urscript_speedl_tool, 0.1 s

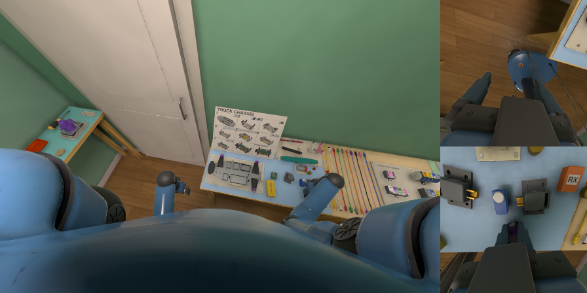R 512 877 192, 0 100 0, 100 0 -3, 21. L -224 823 185, 0 100 0, 99 0 -11, 94. Base. Camera 1727, 0 87 50, 100 0 0

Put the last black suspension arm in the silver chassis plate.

speedl(in_tool([0.005, -0.045, -0.141, 0.00, 0.00, -0.26]), a=5) # right
rq_move(255) # right
speedl(in_tool([0.000, 0.000, 0.000, 0.00, 0.00, 0.00]), a=5) # left
rq_move(0) # left
set_base([0.000, 0.000, 0.00])
